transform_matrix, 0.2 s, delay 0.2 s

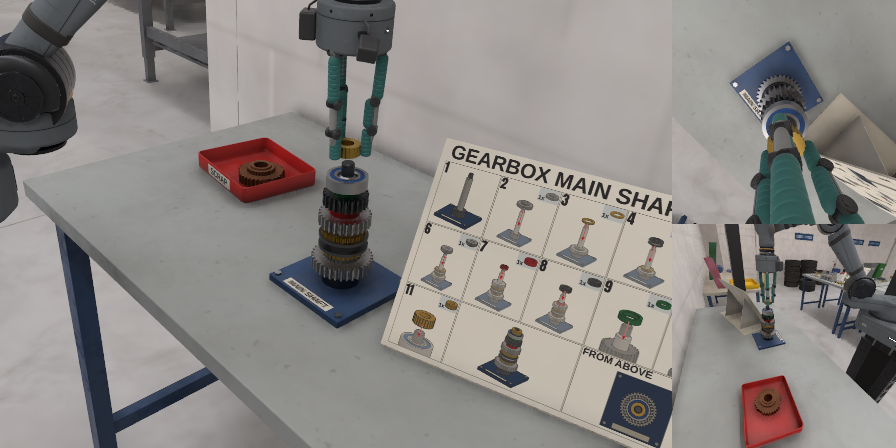R 526 -322 241, 0 0 -100, 99 16 0, 37. Camera -102 -951 614, 61 62 -49, 73 -68 5
matrix: -0.159 0.987 -0.003 0.526 0.987 0.159 -0.003 -0.322 -0.003 -0.004 -1.000 0.241; gripper: 0.037

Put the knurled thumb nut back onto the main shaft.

matrix: -0.176 0.984 0.004 0.528 0.984 0.176 -0.007 -0.323 -0.008 0.003 -1.000 0.239; gripper: 0.028
